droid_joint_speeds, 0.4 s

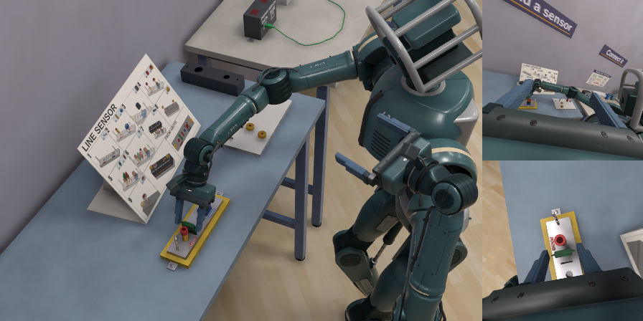R joints 79 2 -85 49 -95 60 -14, 624 60 68, 24 38 -90, 86 -51 1, 53. L joints 49 62 41 128 -57 86 31, 238 267 531, 59 -80 -7, -78 -59 20, 110. Torso joints 440. Base. Camera 493 1111 1388, -1 -69 -72, -100 8 -6

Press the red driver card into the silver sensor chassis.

[0.22, 0.31, 0.07, 0.47, 0.06, 0.23, 0.19, 0.52, 0.00, 0.01, -0.01, 0.00, 0.00, -0.01, 0.00, 0.00, 0.000, 0.000, 0.000, 0.000]
